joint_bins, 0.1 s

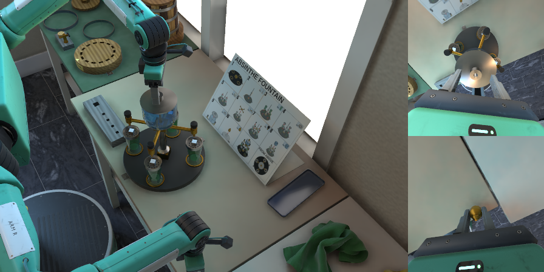R joints 97 80 -111 100 -91 76 -152, 504 -543 48, 0 0 -100, -16 -99 0, 28. L joints 121 1 -102 79 123 -86 50, 541 -113 323, 0 0 -100, -39 -92 0, 70. Torso joints 586. Base. Camera 361 -1007 1174, 23 61 -76, 94 -33 1

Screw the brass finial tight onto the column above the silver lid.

132 127 132 134 130 136 128 47 131 132 129 133 130 127 129 161 128 128 128 128
